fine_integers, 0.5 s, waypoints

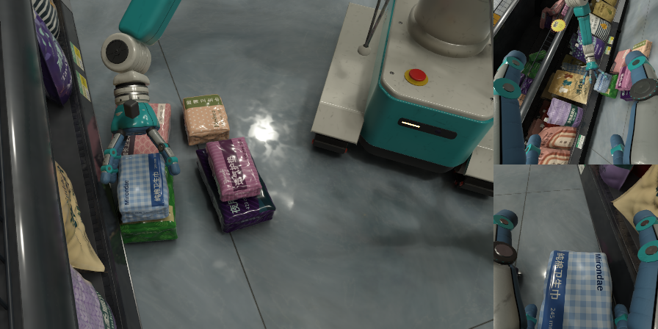R 532 -482 162, 71 40 -57, 0 -82 -58, 126, tips 0 -80 119, 79 0 119, 0 80 119, -79 0 119. L 421 72 416, -5 -100 -7, -96 6 -28, 126, tips 0 73 123, 73 0 123, 0 -73 123, -73 0 123. Camera 937 -217 835, -59 -12 -80, -29 95 8
53153,-48178,16243,-23595,3169,-9880,12610,0,-7952,11915,7934,0,11931,0,7962,11917,-7948,0,11914,42148,7208,41605,10616,-14937,13446,12610,0,7274,12311,7281,0,12307,0,-7281,12307,-7282,0,12307

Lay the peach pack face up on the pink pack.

46981,-47549,19558,-23599,3157,-9885,12610,0,-8625,11428,8708,0,11444,0,8641,11426,-8627,0,11425,42120,7213,41652,10605,-14948,13460,12610,0,7274,12311,7282,0,12307,0,-7282,12307,-7282,0,12307
